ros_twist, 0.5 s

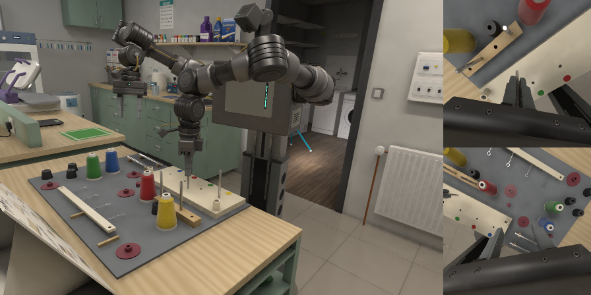R 473 -307 266, 19 10 -98, 49 -87 0, 54. L 482 -27 117, 1 0 -100, -88 -48 -1, 7. Base. Camera 1160 506 476, -82 -49 -30, -53 85 4

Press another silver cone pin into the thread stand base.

right_twist: {linear: {x: 0.000, y: 0.000, z: 0.000}, angular: {x: 0.00, y: 0.00, z: 0.00}}
right_gripper: {position: 0.054}
left_twist: {linear: {x: -0.089, y: 0.005, z: -0.030}, angular: {x: 0.00, y: 0.00, z: 0.00}}
left_gripper: {position: 0.000}
cmd_vel: {linear: {x: 0.000, y: 0.000}, angular: {z: 0.000}}
